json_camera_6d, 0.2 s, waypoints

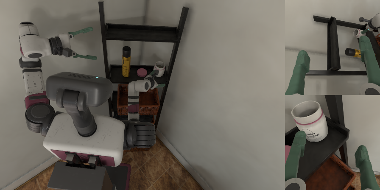R 106 -111 1117, 51 -28 81, 59 80 -9, 100. L -213 -214 686, 83 -22 51, 5 94 34, 100. Camera 2012, 10 -58 -81
{"right": {"position": [0.106, -0.111, 1.117], "rotation": [0.629, -0.524, -0.574, 0.587, 0.805, -0.092], "gripper": 0.100}, "left": {"position": [-0.213, -0.214, 0.686], "rotation": [0.554, 0.255, -0.792, 0.047, 0.941, 0.336], "gripper": 0.100}}

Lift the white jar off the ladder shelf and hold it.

{"right": {"position": [0.089, -0.157, 1.107], "rotation": [0.544, -0.612, -0.574, 0.621, 0.753, -0.216], "gripper": 0.100}, "left": {"position": [-0.188, -0.221, 0.729], "rotation": [0.467, 0.046, -0.883, 0.122, 0.986, 0.117], "gripper": 0.100}}
